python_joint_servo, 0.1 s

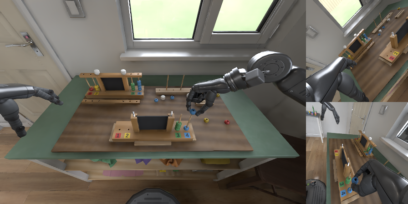R joints 92 63 -67 116 110 -67 9, 416 -149 175, -27 24 -93, 64 77 1, 9, tips 15 29 125, 15 62 126, 7 45 64, -10 42 57, -22 42 52. L joints 113 93 -69 133 97 -82 27, 355 333 223, 0 0 -100, -97 26 0, 96, tips 15 12 123, 21 -106 124, 4 -106 125, -13 -107 122, -28 -104 102. Torso joints 185. Base. Head 0 37. Camera 159 1 487, 69 0 -72, 0 -100 0
right.servo_j([1.606, 1.091, -1.163, 2.022, 1.927, -1.174, 0.161])
right.gripper.move(0.009)
right.move_thumb(0.015, 0.029, 0.125)
right.move_index(0.015, 0.062, 0.126)
right.move_middle(0.007, 0.045, 0.064)
right.move_ring(-0.010, 0.042, 0.057)
right.move_little(-0.022, 0.042, 0.052)
left.servo_j([1.964, 1.631, -1.200, 2.320, 1.689, -1.438, 0.474])
left.gripper.move(0.096)
left.move_thumb(0.015, 0.012, 0.123)
left.move_index(0.021, -0.106, 0.124)
left.move_middle(0.004, -0.106, 0.125)
left.move_ring(-0.013, -0.107, 0.122)
left.move_little(-0.028, -0.104, 0.102)
torso.move(0.185)
base.move(0.000, 0.000, 0.000)
head.move(-0.001, 0.647)

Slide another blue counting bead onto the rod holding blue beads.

right.servo_j([1.579, 1.104, -1.166, 2.034, 1.915, -1.144, 0.143])
right.gripper.move(0.000)
right.move_thumb(0.016, 0.040, 0.122)
right.move_index(0.017, 0.052, 0.123)
right.move_middle(0.006, 0.045, 0.064)
right.move_ring(-0.010, 0.041, 0.058)
right.move_little(-0.021, 0.042, 0.052)
